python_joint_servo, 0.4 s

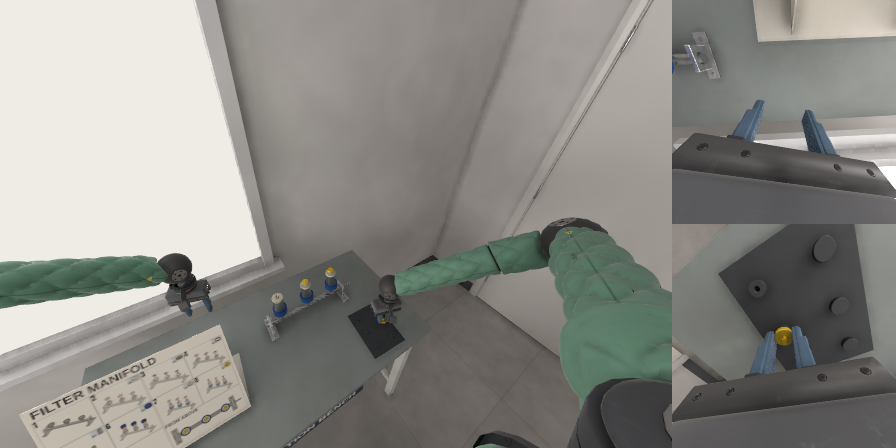R joints 72 56 -119 105 64 -52 61, 606 -358 833, 0 0 -100, 1 100 0, 23. L joints 94 51 -125 106 -97 58 -123, 713 308 1012, 0 0 -100, 0 100 0, 54. Torso joints 934. Base. Camera 150 -24 1709, 78 -22 -59, -27 -96 0
right.servo_j([1.264, 0.979, -2.077, 1.829, 1.122, -0.908, 1.065])
right.gripper.move(0.023)
left.servo_j([1.648, 0.884, -2.189, 1.852, -1.699, 1.017, -2.149])
left.gripper.move(0.054)
torso.move(0.934)
base.move(0.000, 0.000, 0.000)

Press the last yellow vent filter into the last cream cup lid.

right.servo_j([1.313, 0.958, -2.057, 1.886, 1.146, -0.977, 1.110])
right.gripper.move(0.000)
left.servo_j([1.648, 0.884, -2.189, 1.851, -1.698, 1.016, -2.150])
